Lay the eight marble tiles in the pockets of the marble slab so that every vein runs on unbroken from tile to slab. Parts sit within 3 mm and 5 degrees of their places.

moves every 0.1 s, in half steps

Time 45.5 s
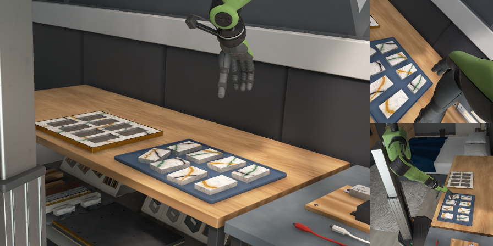C515 R527562557500600500544500590096t515488623i521606624m504606625r487607622e539461487

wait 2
Ri501500500r500489501
Ri502500500m501500500r500458494
Rm502500500r502436467
Rm502500500r503448447
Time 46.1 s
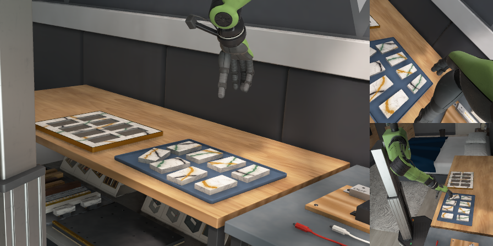C515 R527562557500600500544500590096t515488623i523605624m505606625r488564615e539461487

Ri501500500r502476456
Rr501496478
Rr500499493
Rr500500495
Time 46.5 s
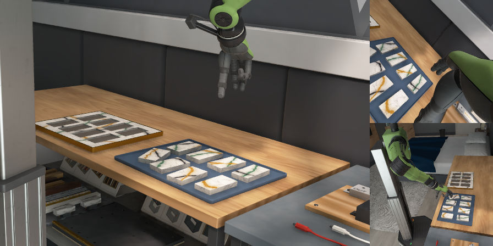C515 R527562557500600500544500590096t515488623i524605624m506606625r490539570e539461487

B501500505
Rr500501498 B505500518
R499500503 B510500535
B514501550
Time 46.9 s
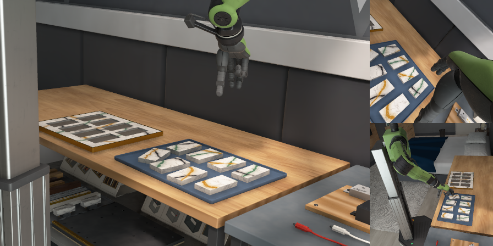C515 R525562564500600500539500592096t515488623i524605624m506606625r490540566e541461496

B516501561
R499500507 B518501566
B518501567
B517501563
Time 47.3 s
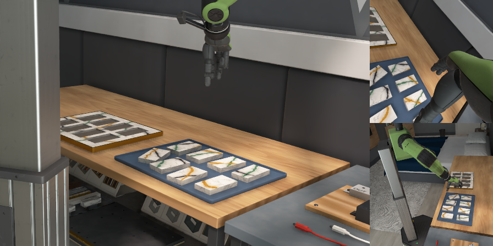C515 R516562593500600500520500598096t515488623i524605624m506606625r490540566e544461529

B515501554
R500500498 B511501541
B507500525
hold
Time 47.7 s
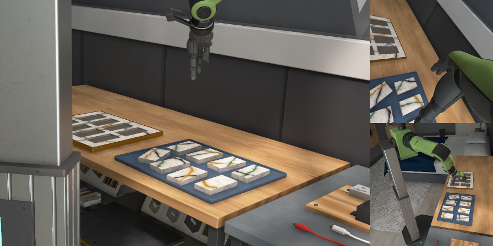C515 R506562611500600500508500600096t515488623i524605624m506606625r490540566e543460551

R501500492
R501500494
hold
hold
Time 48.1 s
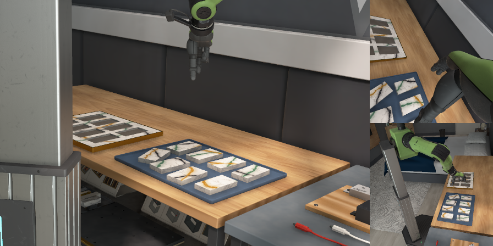C515 R507562610500600500508500600096t515488623i524605624m506606625r490540566e543461550

hold
E488497
E461492
E428485
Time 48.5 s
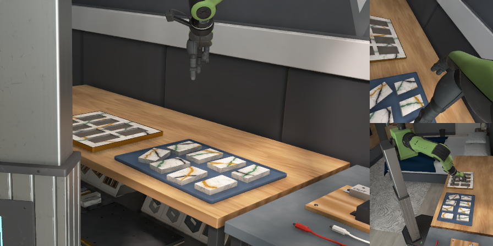C515 R507562610500600500508500600096t515488623i524605624m506606625r490540566e543461550

E403480
E397478
E412481
E443488
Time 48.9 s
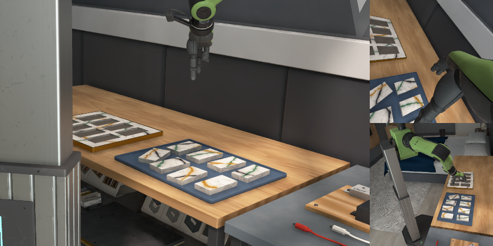C515 R507562610500600500508500600096t515488623i524605624m506606625r490540566e543461550

hold
hold
hold
hold
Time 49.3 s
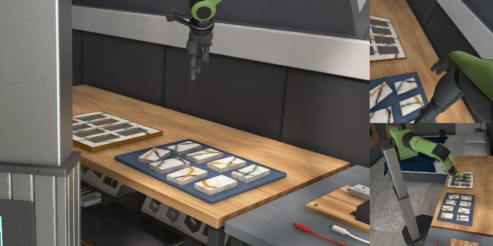C515 R507562610500600500508500600096t515488623i524605624m506606625r490540566e543461550

hold
hold
R526496513506512498500t500504501i500493501m500496500
R556494524511526494500t500512501i500492501m500488500
R582490528516540492500t500511501i500493501m500488500
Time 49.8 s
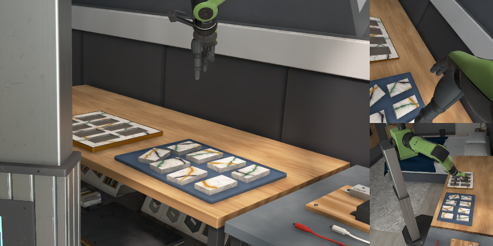C515 R512561613502600504517496598093t515492624i524599625m506602625r490540566e543462548

R600486527520548489500t500506500i500495500m500495500
R606486519521552488500t500501500i500499500m500499500
R606486509521554491500t500508501i500495500m500496500r500500499
R598490497519556492500t500502500i500498500m500498500r501500500
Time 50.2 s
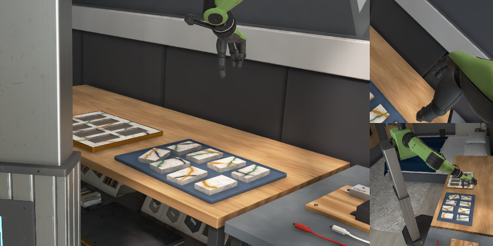C515 R535558618513598516551480583080t515500625i524595626m506595625r490540566e543471538

R595494490518556493500t500507500i500497500m500497500r500500499
R587500481516556495500t500497500i500501500m500501500r500500501
R581506476516554497500t500497500
R571512470514556499500i500501500
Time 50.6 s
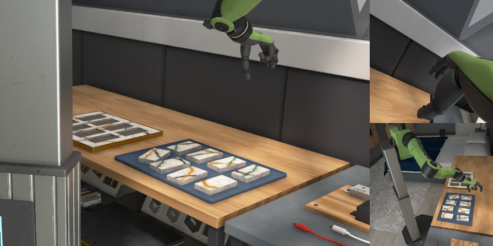C515 R553558615522595520576470557075t515503625i524593626m506593625r490540566e540484528

R565514465513556500500
R554522459513556503500
R542530453511556504500
R528540449508558506500
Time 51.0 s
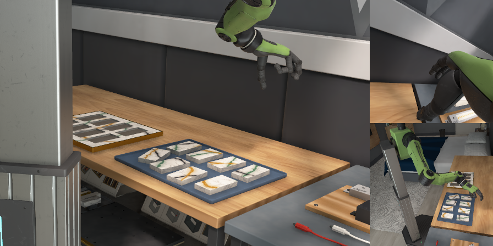C515 R567564605529594518594468512078t515500625i524594626m506594625r490540567e534500524

R515546449506556508500
R498554450503556510500
R482560453502556512500
R462566459500556516500
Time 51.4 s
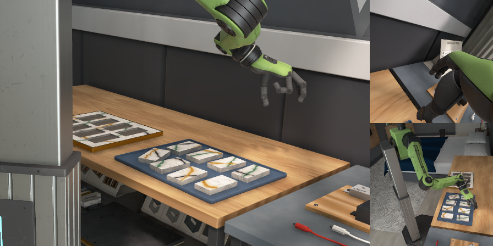C515 R567577594527596509593476470078t515500625i524594626m506594625r490540567e524516526

R445568465497554518500
R429566473495550519500
R424560482494542518500
R436544491494530515500
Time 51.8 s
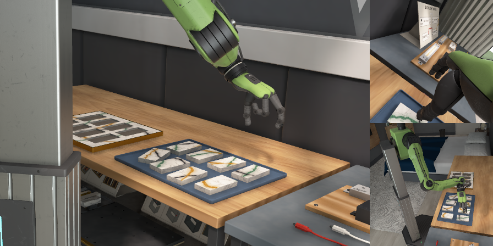C515 R552591588515599498578487439078t515500625i524594626m506594625r490540567e512530533

R456526497495520509500
R479512499497510505500
hold
hold
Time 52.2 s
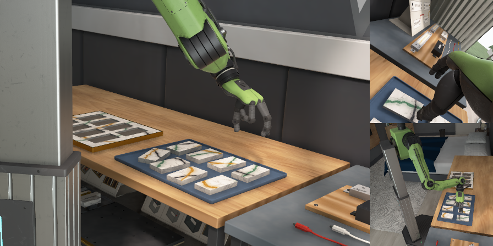C515 R546595587510599494572488432078t515500625i524594626m506594625r490540567e508533537

hold
R498504501
R498516501e500516500
R500526500e502528499
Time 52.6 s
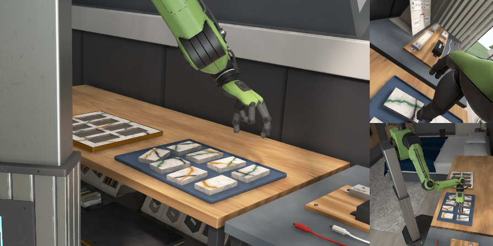C515 R546596587510599494572489432078t515500625i524594626m506594625r490540567e508535537

R501524502e502528499
R501514502
hold
hold
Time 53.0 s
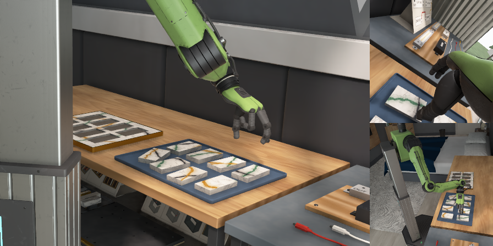C515 R547600587510599494572488432078t515500625i524594626m506594625r490540567e508538537

hold
hold
R503518500501500502500
R504538502503500503500
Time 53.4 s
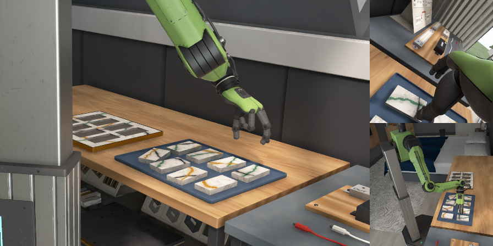C515 R547601587510599494573489432078t515500625i524594626m506594625r490540567e508538537

R506556501504502505500
R508564501505502506500
R508564501505500506500
R507556502505500506500
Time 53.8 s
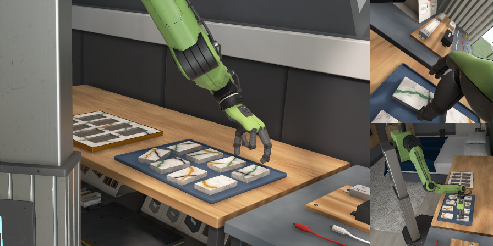C515 R548614587504600497572495431078t515500625i524594626m506594625r490540567e504541541

R504544502504500505500
R503536500503500503500
R502528499503500503500
R500520500
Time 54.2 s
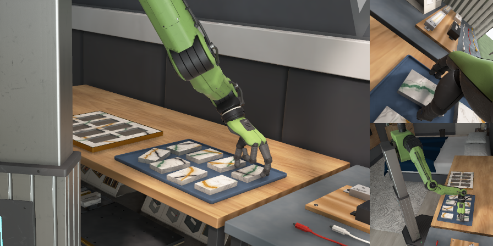C515 R549623588501600500572499431078t515500625i524594626m506594625r490540567e502542545

R499510498
R499502498500500500500
hold
hold
R500500500
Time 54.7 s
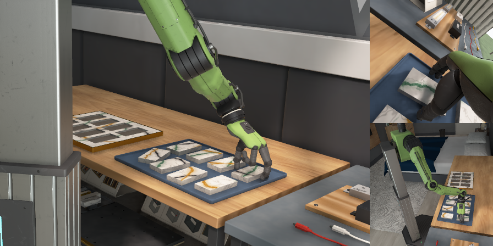C515 R549624588500600500572500431078t515500625i524594626m506594625r490540567e502542545

R500504500
R501506502498502501500
R498508501
R498508501501500502500
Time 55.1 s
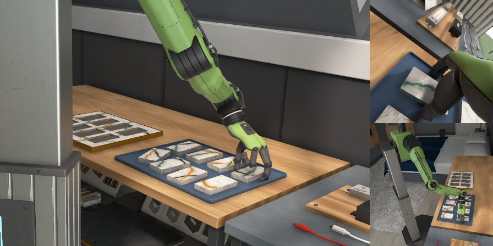C515 R549625588500600500572500430078t515500625i524594626m506594625r490540567e502542547

R499510498
R500500500500500500500
Rm500499501
hold
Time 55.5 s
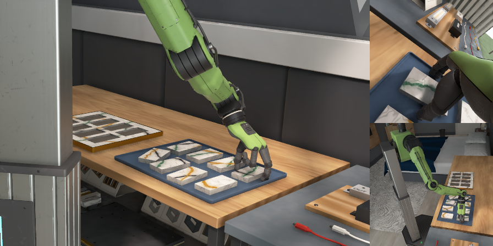C515 R549625588500600500572500430078t515500625i524594626m506594625r490540567e502542547

R498502501
hold
hold
R498498501
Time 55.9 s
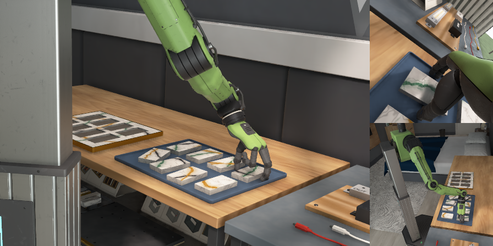C515 R549625588500600500572500430078t515500625i524594626m506594625r490540567e502542547

R500494500
R500494497
R500496497502500499500
hold
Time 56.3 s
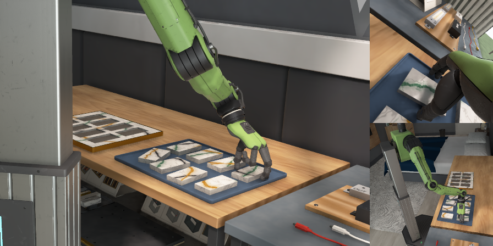C515 R549624587501600500572500430078t515500625i524594626m506593626r490540567e502542545

R500498500500500500500
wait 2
Rt500503500i500497500m500496500
Rt500504500i500496500m500495500
Ri500496500
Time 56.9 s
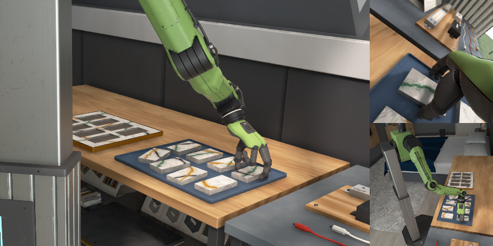C515 R549624587501600500572499430072t515503625i524591626m506589626r490540567e502542545

Rt500504500i500496500m500495500
Rt500504500i500496500m500495500
Ri500496500m500495500
Rt500504500i500496500m500495500
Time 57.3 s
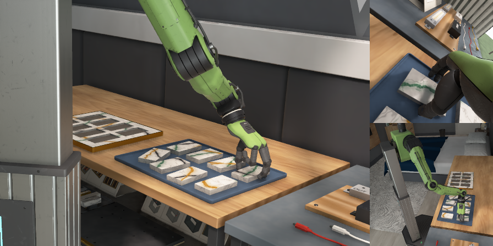C515 R549624587501600500572499430063t515507625i524586626m506584626r490540567e502542545

Rt500504500i500496500m500495500
Ri500495500m500495500
Rt500504500i500495500m500495500
Rt500504500i500495500m500494500
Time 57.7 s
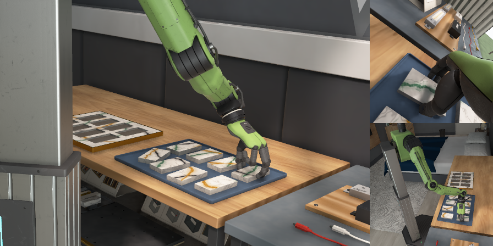C515 R549624587501600500572499430054t515510625i523580626m506579626r490540567e502542545

Rt500499500i500495500m500500499
Ri500495500
Rt500508500i500497500m500495499r500500499
R498500501t501527496i499490498m500487497r500500497
Rt503542489i498482496m500480494
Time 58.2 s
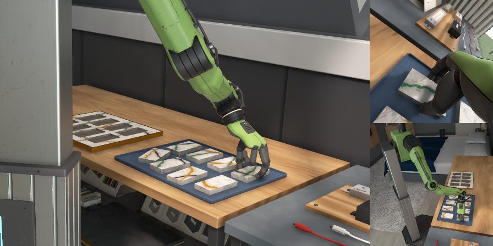C515 R549624587500600500572500430051t515512625i524577625m506577625r490540565e502542545

Rt504545486i498479495m499478493r500500497
Rt504545485i498477494m499476492r500500497
Rr500500497
Rt504544486r500500497
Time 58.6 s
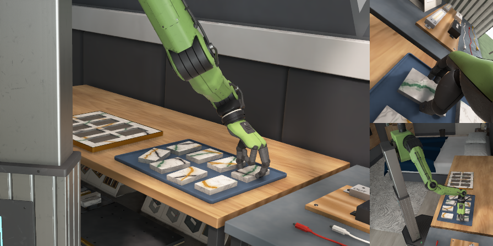C515 R549624587500600500572500430049t515513624i523577625m506577625r490540561e502542545

Rr500500497
R500494500
R498470501497500497500r500501497
R492444506497502493500
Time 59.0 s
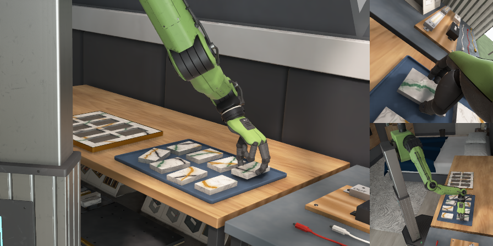C515 R549620588502600499572497430049t516512625i523577625m506577625r490541558e503542544

R462432523504510492500
R429434540511520494500r500501499
R407454550516528500500
R398478555520532502500
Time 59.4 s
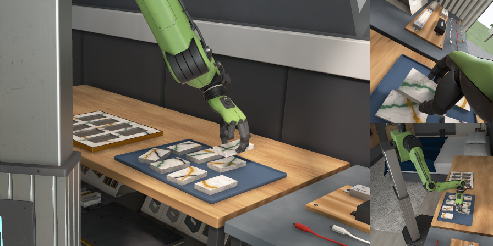C515 R536609595506600505562501422049t516512625i523577625m506577625r490542556e500543543

R395492557521532506500r500501499
R393494559519532508500
R395492557519532508500
R402490554518528509500
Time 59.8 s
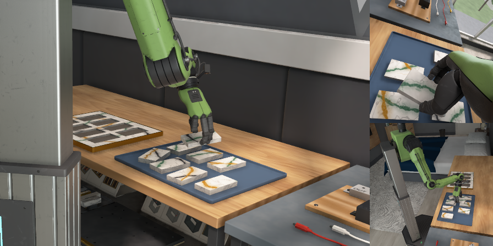C515 R511607609504598521538518409049t516512625i523577625m506577625r490543556e488548550

R423490542513522507500
R447490527509516505500
R473494514
R491498505
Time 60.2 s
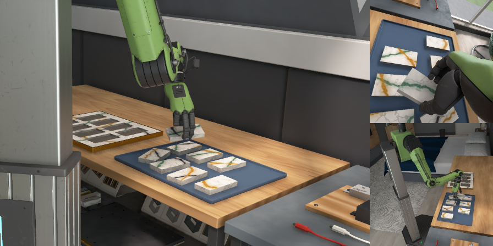C515 R502605614503597526529524407049t516512625i523577625m506577625r490543555e481550554

hold
Rt503545486
hold
B498500505
B494500515
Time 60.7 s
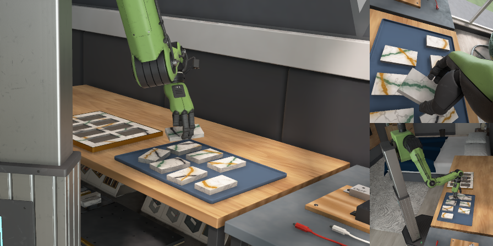C515 R501605614503597526530524407049t516512625i523577625m506577625r490543555e481550554

B489500526
B485500536
B482499545
R497498500 B478499554
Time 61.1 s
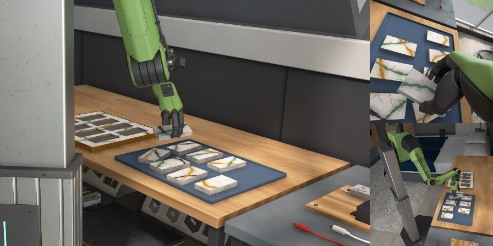C515 R491605617500597526540524411049t516512625i523577625m506577625r490543555e477550555

B475499560
B473498567
B471498573
B469498575
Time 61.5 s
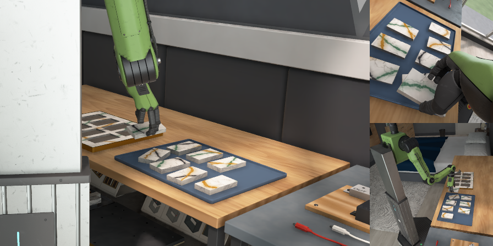C515 R471605619495597525557524421049t516512625i523577625m506577625r490543555e470550556

B468498577
R500498500 B467497583
B466497585
B468498577
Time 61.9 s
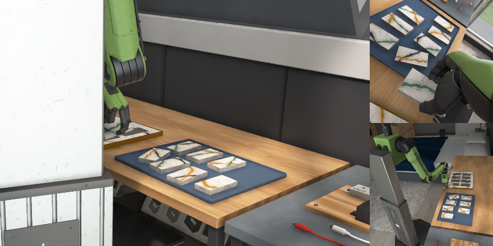C515 R448605616489597523574524437049t516512625i523577625m506577625r490543555e462550554

B471498569
B474498565
B478499559
B481499550
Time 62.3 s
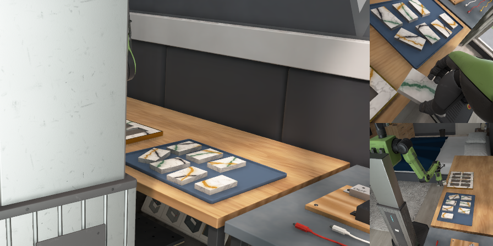C515 R430605609484597521585524453049t516512625i523577625m506577625r490543555e456550551

B484499543
B487499534
R500498498 B491499523
R502500500 B495499512
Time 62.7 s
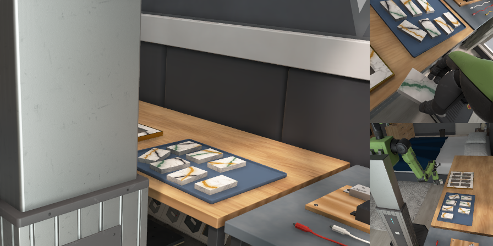C515 R421605604482597519589524462049t516512625i523577625m506577625r490543555e453550549

B501500503
B510499496
Rt502545486i499478495 B521499490
B531499486
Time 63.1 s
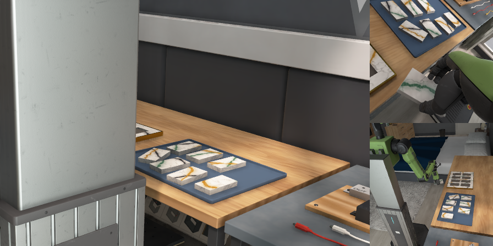C515 R421605606483597519589524461049t515512625i523577625m506577625r490543555e452550551

B540499483
B549499478
B556499473
R500500502 B561498468
